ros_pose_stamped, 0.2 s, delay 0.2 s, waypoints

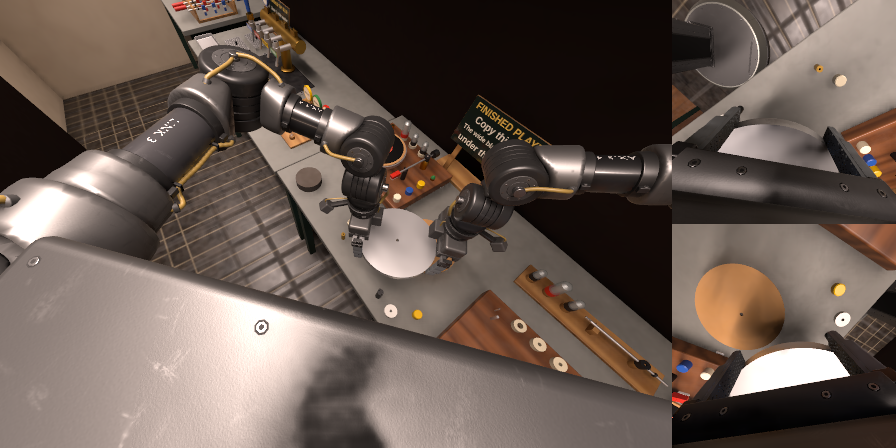R 416 -165 174, 0 9 -100, -100 2 0, 110. L 417 20 174, -1 -8 -100, 100 0 -1, 110. Base. Camera 111 14 753, 48 12 -87, 25 -97 0
right_pose: {position: {x: 0.4159, y: -0.1650, z: 0.1743}, orientation: {x: -0.701, y: 0.712, z: 0.032, w: 0.031}}
right_gripper: {position: 0.1100}
left_pose: {position: {x: 0.4171, y: 0.0200, z: 0.1737}, orientation: {x: 0.706, y: 0.707, z: -0.030, w: 0.026}}
left_gripper: {position: 0.1100}
base: {forward: 0.0000, left: 0.0000, turn_left: 0.000}

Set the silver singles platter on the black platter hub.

right_pose: {position: {x: 0.4188, y: -0.1525, z: 0.1771}, orientation: {x: -0.704, y: 0.708, z: 0.045, w: 0.044}}
left_pose: {position: {x: 0.4192, y: 0.0125, z: 0.1768}, orientation: {x: 0.709, y: 0.703, z: -0.045, w: 0.039}}
base: {forward: -0.0061, left: 0.0000, turn_left: -0.045}
